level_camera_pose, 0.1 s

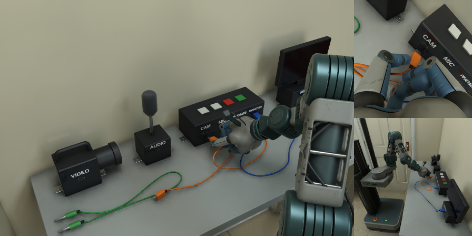R 121 733 845, -56 67 49, 77 20 61, 15, tips 0 -19 157, -15 0 129, 0 15 156, 22 0 97. Base. Camera 785, -1 60 80, 100 2 0
R530683461444567549577520561015t500500500i500500500m500500500r500500500 B500500500

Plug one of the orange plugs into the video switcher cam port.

R530683461443566549577520561000t500526484i497500498m500470481r501500502
